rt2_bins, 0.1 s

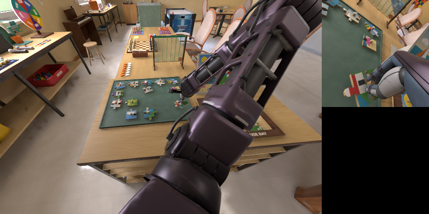R 205 -517 74, 2 0 -100, 31 -95 0, 5, tips 12 27 105, 20 44 106, 5 45 106, -9 35 51, -18 34 46. Base. Head -60 48. Camera 89 -71 510, 34 -58 -74, -87 -50 0

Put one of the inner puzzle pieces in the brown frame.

0 108 118 128 128 128 95 255 128 128 128 128 128 128 128 128 128 128 128 128 128 128 128 128 128 128 128 128
